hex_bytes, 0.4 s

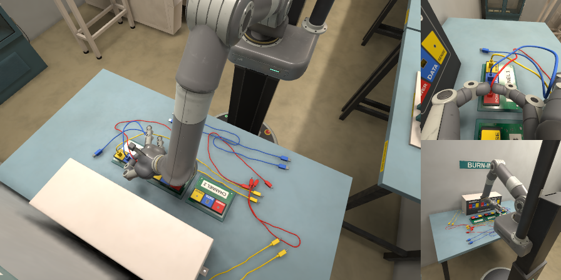R -271 759 339, -70 62 37, 47 0 88, 0, tips 0 -13 158, 30 124 157, 0 11 161, -30 124 157. Base. Camera 839, 1 87 49, 100 -1 0

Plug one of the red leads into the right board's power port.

7A37FC85F800800800FFF80089E78680077F86180071B73D80078585A800800800
